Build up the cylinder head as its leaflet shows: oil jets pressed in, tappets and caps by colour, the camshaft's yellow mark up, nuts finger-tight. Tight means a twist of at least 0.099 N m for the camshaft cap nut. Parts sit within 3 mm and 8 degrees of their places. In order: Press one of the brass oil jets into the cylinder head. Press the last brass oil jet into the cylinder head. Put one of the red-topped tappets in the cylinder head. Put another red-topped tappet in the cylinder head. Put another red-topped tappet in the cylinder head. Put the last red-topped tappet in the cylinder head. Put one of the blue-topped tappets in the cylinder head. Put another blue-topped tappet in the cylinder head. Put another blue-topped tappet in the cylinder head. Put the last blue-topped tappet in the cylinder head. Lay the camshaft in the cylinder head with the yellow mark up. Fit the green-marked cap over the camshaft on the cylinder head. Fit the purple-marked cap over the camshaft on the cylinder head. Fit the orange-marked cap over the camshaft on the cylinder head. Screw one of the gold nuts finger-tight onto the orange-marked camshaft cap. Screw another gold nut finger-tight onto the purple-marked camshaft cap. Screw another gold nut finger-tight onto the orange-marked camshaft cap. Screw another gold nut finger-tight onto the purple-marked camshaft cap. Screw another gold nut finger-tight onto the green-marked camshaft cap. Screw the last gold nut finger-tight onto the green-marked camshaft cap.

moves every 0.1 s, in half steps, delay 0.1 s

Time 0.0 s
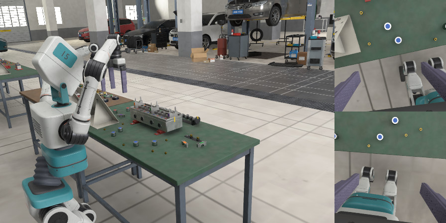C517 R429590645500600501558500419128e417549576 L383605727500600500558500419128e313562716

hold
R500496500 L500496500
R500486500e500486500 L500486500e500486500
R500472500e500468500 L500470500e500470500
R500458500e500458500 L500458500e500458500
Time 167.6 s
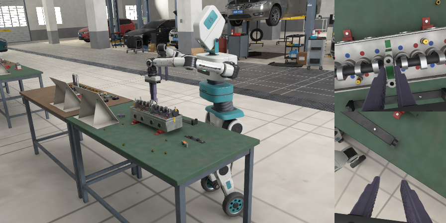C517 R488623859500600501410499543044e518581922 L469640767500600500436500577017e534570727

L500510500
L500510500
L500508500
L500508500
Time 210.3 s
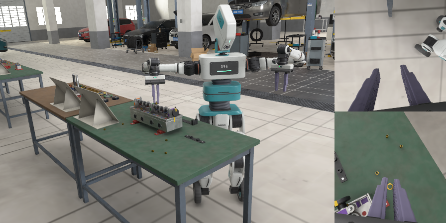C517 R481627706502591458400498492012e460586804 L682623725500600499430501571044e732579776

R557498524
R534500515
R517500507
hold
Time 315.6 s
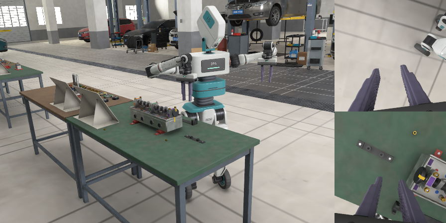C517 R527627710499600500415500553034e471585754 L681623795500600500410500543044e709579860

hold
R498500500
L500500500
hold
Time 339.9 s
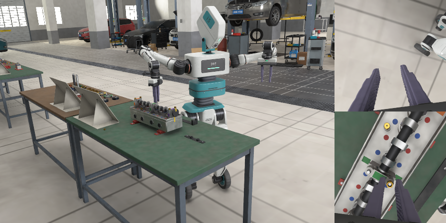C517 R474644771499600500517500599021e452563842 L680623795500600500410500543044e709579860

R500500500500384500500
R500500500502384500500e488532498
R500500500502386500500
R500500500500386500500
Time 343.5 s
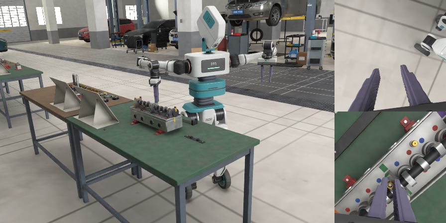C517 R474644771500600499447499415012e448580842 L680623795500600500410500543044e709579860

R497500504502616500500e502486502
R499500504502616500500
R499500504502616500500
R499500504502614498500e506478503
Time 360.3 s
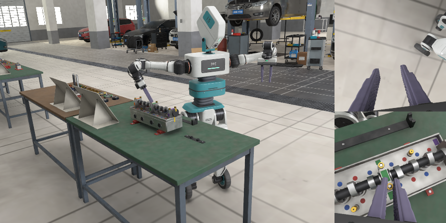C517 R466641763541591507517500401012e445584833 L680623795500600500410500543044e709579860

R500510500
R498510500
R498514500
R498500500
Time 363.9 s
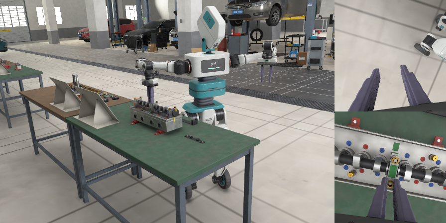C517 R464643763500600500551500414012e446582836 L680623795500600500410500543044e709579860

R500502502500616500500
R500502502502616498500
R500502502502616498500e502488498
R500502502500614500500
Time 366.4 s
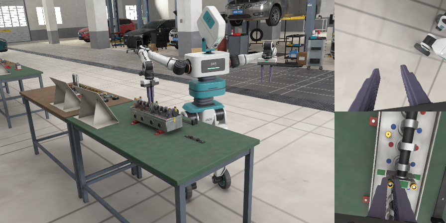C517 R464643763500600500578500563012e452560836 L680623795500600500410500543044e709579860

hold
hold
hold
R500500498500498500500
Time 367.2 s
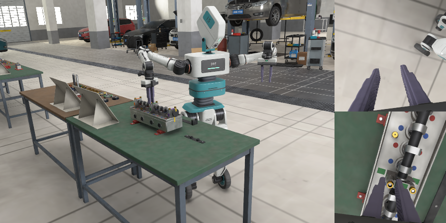C517 R464644763500600500550500586021e450563836 L680623795500600500410500543044e709579860

R500498500500384500500e490530503
R500498500500386500500
R500500500500386500500
R500500502500384500500e494522499
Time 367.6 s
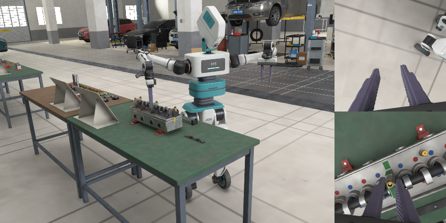C517 R464644763500600500457500590021e448569837 L680623795500600500410500543044e709579860

R500500500500384500500
R500500500500386502500
R500500500500386502500e494522497
R500500500500384500500
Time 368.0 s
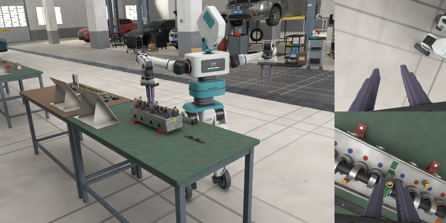C517 R464643763500600500406500535021e447573837 L680623795500600500410500543044e709579860

R500500500500384500500
R500500500500386500500e496518497
R500500500500386500500
R500500500500384502500
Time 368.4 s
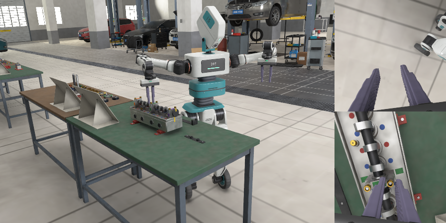C517 R464643763501600500419500442021e446577836 L680623795500600500410500543044e709580860

R500500500500384502500e496516499
R500500500500384500500
R500500500500386500500
R500500500500386500500e496520497
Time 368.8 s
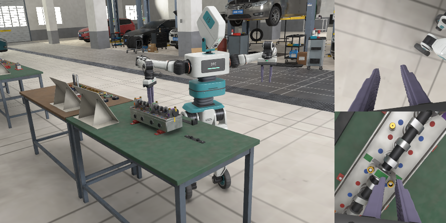C517 R464643763500600500482500402021e446580836 L680623795500600500410500543044e709579860

R500500500500384500500
R500500500500384500500
R500500500500386500500e498512500
R500500500500386500500
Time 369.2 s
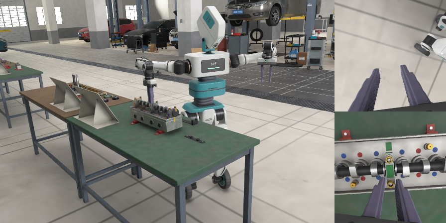C517 R464643763500600500564500423021e445583835 L680623795500600500410500543044e709579860

R498500500500410500479
R500500500500456500500
hold
hold
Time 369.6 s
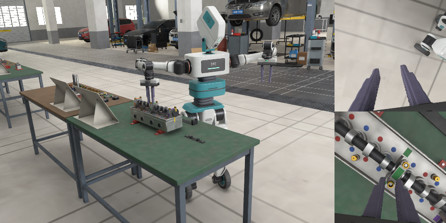C517 R464643763500600501594500465021e445584835 L680623795500600500410500543044e709579860

hold
hold
R498500500500526500500e499502504
R498500500500572500500
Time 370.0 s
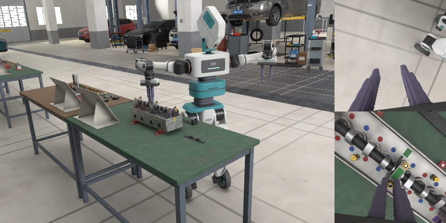C517 R464643763500600500593500462012e445584835 L680623795500600500410500543044e709579860

R498500500500606500500e502490502
R498500500500616500500
R498500500500616500500e502490502
R498500500500616502500
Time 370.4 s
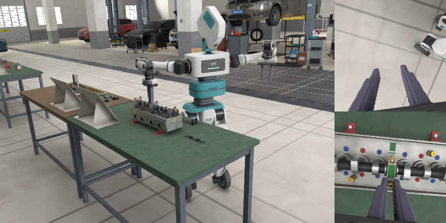C517 R465643763501600500541500409012e445582836 L680623795500600500410500543044e709579860

R498500502500616502500
R498500502500616500500e504486503
R498500502502616500500
R498500502502616500500e502486502
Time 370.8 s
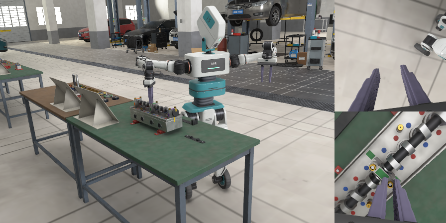C517 R465644763500600500456500410012e446579836 L680623795500600500410500543044e709579860

R497500504502616500500
R497500504502616500500e502486500
R497500504502616500500
R499500504502616500500
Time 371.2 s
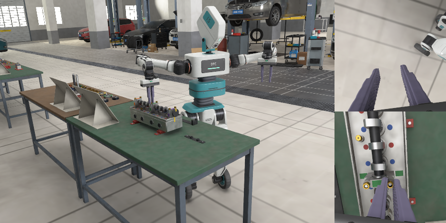C517 R464644763500600499403500476012e447575836 L680623795500600500410500543044e709579860

R499500504502616500500e504482501
R499500504500616498500
R499500504500616498500
R501502504502616500500e504480499
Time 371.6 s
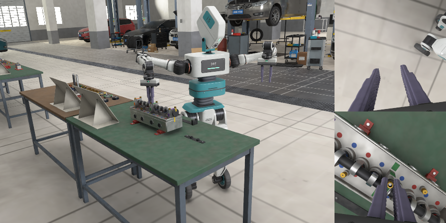C517 R464644763500600499419501559012e448571837 L680623795500600500410500543044e709579860

R501502504502616498500
R502502502502616498500
R502502502502616498500e506478499
R502502502500616500500
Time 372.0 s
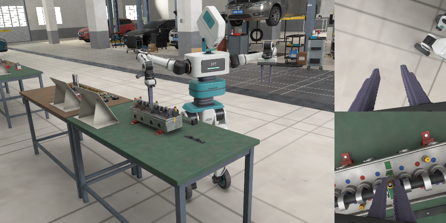C517 R464644763500600500504500600012e449566836 L680623795500600500410500543044e709579860

R502502502500616500500
R502500502500614498500e508476497
R502500500500588498500
R502500500500542500500
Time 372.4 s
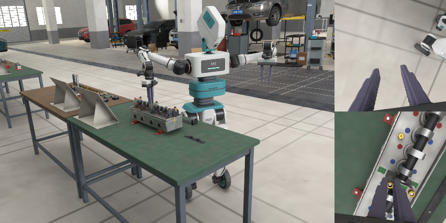C517 R464644763500600500574500567012e451561836 L680623795500600500410500543044e709579860

R502500500500512500500
hold
hold
R500500500500498500510
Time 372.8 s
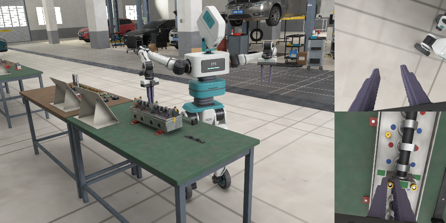C517 R464644763500600500578500563012e451560836 L680623795500600500410500543044e709579860

R500500500500498500509
hold
hold
hold
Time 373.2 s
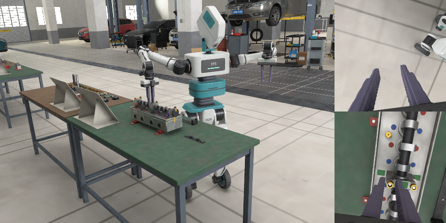C517 R464644763500600500577500563021e451561836 L680623795500600500410500543044e709579860

hold
R500500500500474500500
R500500500500428500500
R500500500500396500500e492526503
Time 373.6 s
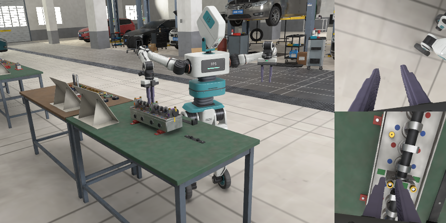C517 R464644763500600500559500581021e451562836 L680623795500600500410500543044e709579860

R500500500500386500500
R500500500500386500500e492526501
R500500500500386500500
R500500500500384500500e492526499
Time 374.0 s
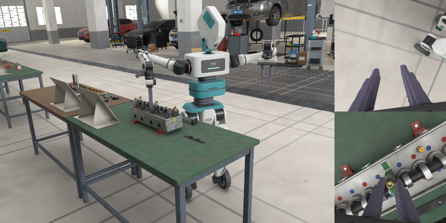C517 R464644763500600499477501597021e449568837 L680623795500600500410500543044e709579860

R500500500500384500500
R500500500500384500500
R500500500500386502500e494522497
R500500500500386502500
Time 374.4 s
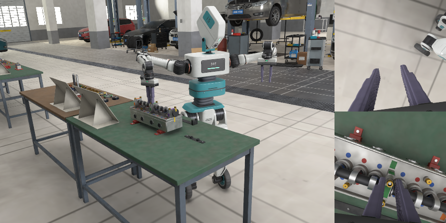C517 R464644763500600499406500535021e447573837 L680623795500600500410500543044e709579860

R500502500500384500500
R500502500500384500500e496516497
R500500500500386502500
R500498500500386502500e494522497
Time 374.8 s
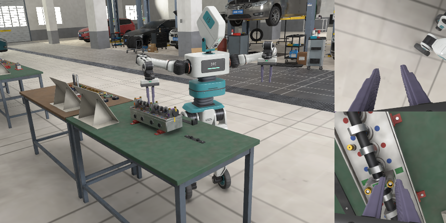C517 R464644763500600500408500461021e447576837 L680623795500600500410500543044e709579860

R500500500500384500500
R500500500500384500500
R500500500500384500500e498512498
R500500500500384502500
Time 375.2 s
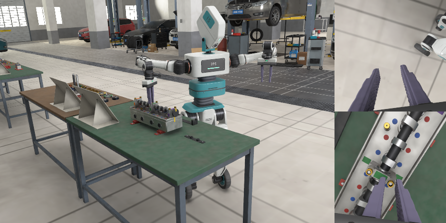C517 R464644763500600500482500402021e446580836 L680623795500600500410500543044e709579860

R500500500500386500500e496518497
R500500500500386500500
R498500500500386500500
R500500500500384500500e498512502
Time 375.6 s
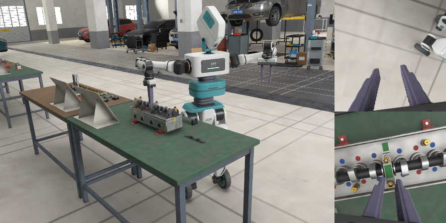C517 R464644763500600500555500416021e445582836 L680623795500600500410500543044e709579860

R500500500498384500500
R500500500500412500479e498512500
R500500500500458500500
hold
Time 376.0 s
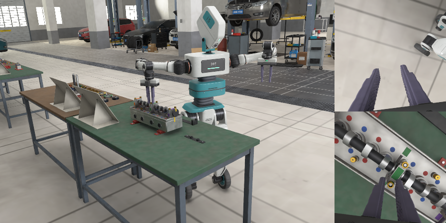C517 R464644763500600500593500464021e445585835 L680623795500600500410500543044e709579860

hold
hold
hold
R500500502500526500500
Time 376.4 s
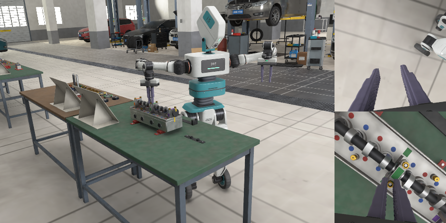C517 R464644763500600500593500462012e445585835 L680623795500600500410500543044e709579860

R500500502500572500500
R500500500502604500500e500490502
R500500502502614500500
R500500502500614500500e502492500
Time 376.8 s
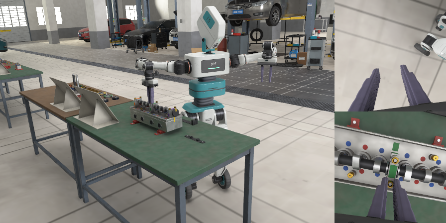C517 R464644763500600500541500409012e445582836 L680623795500600500410500543044e709580860

R500500502500616500500
R500500502502616500500
R500500502502616500500e500490500
R500500502500616500500
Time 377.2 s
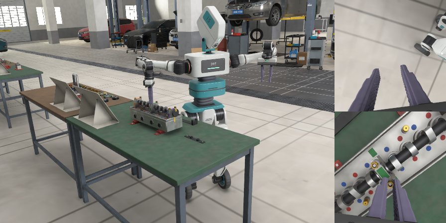C517 R464644763500600500466500406012e446580836 L680623795500600500410500543044e709579860

R500500502500614500500
R500500502502614500500
R500500502502616498500e502488500
R500500502500616498500
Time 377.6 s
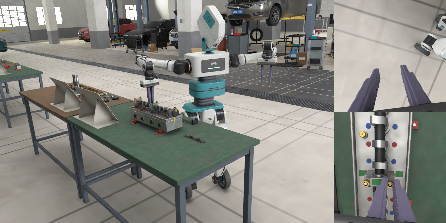C517 R464644763500600500406500466012e446576836 L680623795500600500410500543044e710579860

R500500502500614500500
R500500502502614500500e504480501
R500500502502616498500
R500500502500616500500e504484501
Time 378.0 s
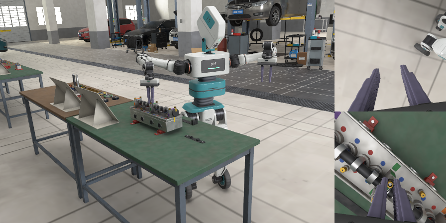C517 R464644763500600500413500550012e447572836 L680623795500600500410500543044e709580860

R500500502500616500500
R500500502500616498500
R500500502500614498500e506482499
R500500502500614500500
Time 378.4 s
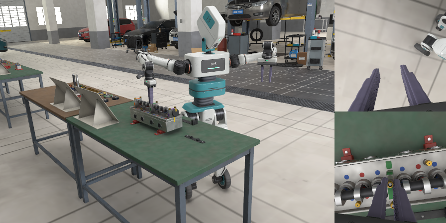C517 R464644763500600500482500598012e449568836 L680623795500600500410500543044e709579860

R500500502500616500500
R500500502502616500500e507476497
R500500502502614500500
R500500502500588500500
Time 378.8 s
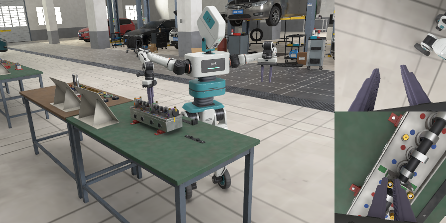C517 R464644763500600500564500577012e450563836 L680623795500600500410500543044e709579860

R500500502500544500500
hold
hold
R500500502500498500510
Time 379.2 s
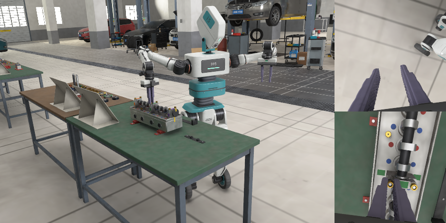C517 R464644763500600500578500563012e451561836 L680623795500600500410500543044e709579860

R500500502500498500509
hold
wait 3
R500500500
hold
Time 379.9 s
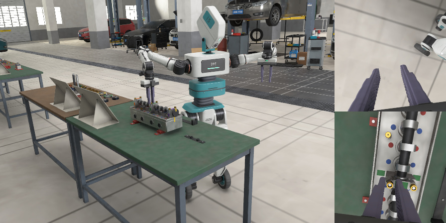C517 R464644764500600500577500563021e451561836 L680623795500600500410500543044e709579860

R500500498500492500500
R500500500500452500500
R500500500500408500500e492526503
R500500500500388500500
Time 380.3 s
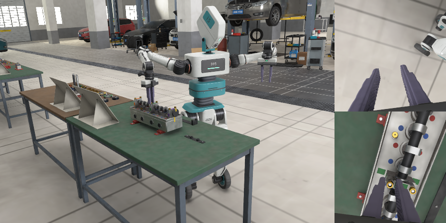C517 R464644763500600500550500586021e450564836 L680623795500600500410500543044e709579860

R500500500500386500500
R500500500500386500500e492524501
R500500500500384500500
R500500500500384500500
